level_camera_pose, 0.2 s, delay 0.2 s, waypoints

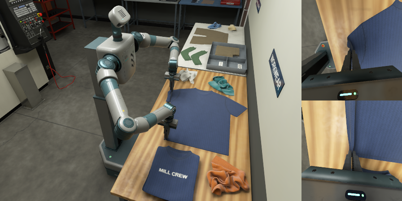R 90 1095 937, -4 100 1, 94 4 -33, 4. L 168 1065 1452, 0 100 0, 95 0 -32, 4. Base. Camera 1941, -1 63 77, 100 2 0
R522774484496600501594504467004 L542766613500600500595500468004 B500500500

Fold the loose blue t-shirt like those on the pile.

R525771483492600503594509467000 L551757610500600500595500468006
